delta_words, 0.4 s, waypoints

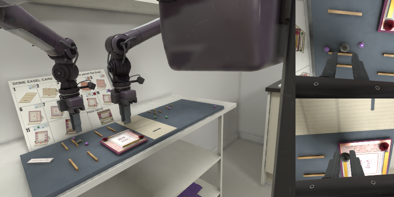R -107 242 662, 0 100 0, 67 0 -74, 18. L -287 242 618, 0 100 0, 66 0 -76, 27. Base. Camera 1221, -2 24 97, 100 8 0

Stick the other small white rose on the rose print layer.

R right 2 down 13 near 1 close 3 L down 15 tipaway 0 B500500500
